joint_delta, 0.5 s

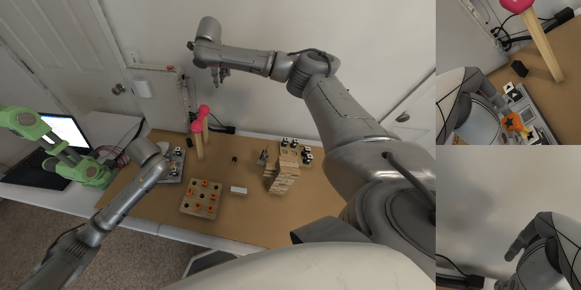R joints 84 47 -69 84 56 -99 98, 789 -245 376, 0 1 -100, 68 -74 -1, 18, tips 15 27 134, 16 74 135, 7 47 80, -11 44 71. L joints 30 23 -44 119 14 -91 44, 577 64 139, 0 0 -100, -96 28 0, 10, tips 16 -32 134, 17 -67 135, 7 -49 68, -11 -46 60. Torso joints 749. Base. Head -18 48. Camera 132 -24 696, 63 -21 -75, -31 -95 0

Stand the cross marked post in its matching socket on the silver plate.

R414693528651502562452499t500500500i500500500m500499500r500500500 L500498500500497497503490t502481494i502517495m500500500r500500500 T499
